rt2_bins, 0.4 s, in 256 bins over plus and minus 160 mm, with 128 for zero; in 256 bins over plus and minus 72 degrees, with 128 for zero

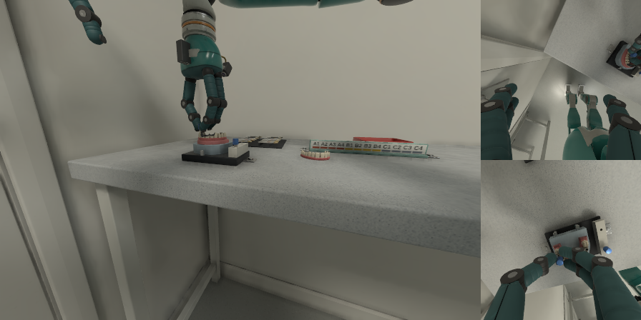R 528 31 71, 0 1 -100, -65 -76 -1, 6, tips 0 -15 145, 12 5 144, -12 12 146. L 452 231 192, 0 0 -100, 0 -100 0, 126, tips 0 75 145, 12 -74 147, -12 -74 147. Base. Camera 186 -10 78, 96 -10 -24, -11 -99 0

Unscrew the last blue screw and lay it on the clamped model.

0 126 128 129 127 129 92 229 128 129 128 128 131 129 128 128 128 128 128 128 128 128 128 0 128 128 128 128 128 128 128 128 128 128 128 128
